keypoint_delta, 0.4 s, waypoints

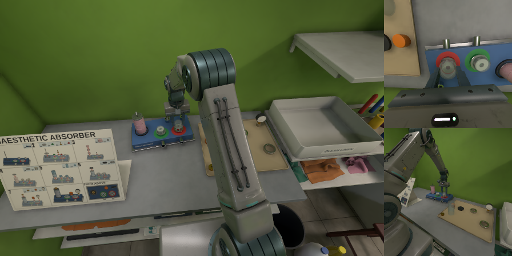R -68 620 612, 0 100 0, -97 0 -23, 39. Base. Camera 723, 0 73 68, 100 0 0

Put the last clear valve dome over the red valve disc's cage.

R499506500463499491539499509 B500500500
